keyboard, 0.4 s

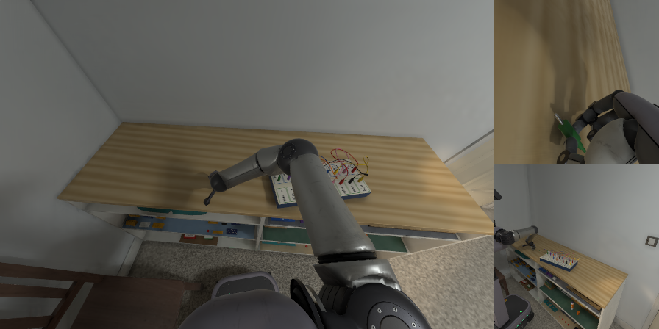R -132 664 396, 18 98 14, -62 0 78, 1, tips 14 28 90, 16 46 92, 6 37 54, -8 34 49. Base. Head -8 52. Camera 671, 0 79 61, 100 0 0

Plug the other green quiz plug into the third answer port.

> x1 middle 0 1 -1 ring 0 1 -1
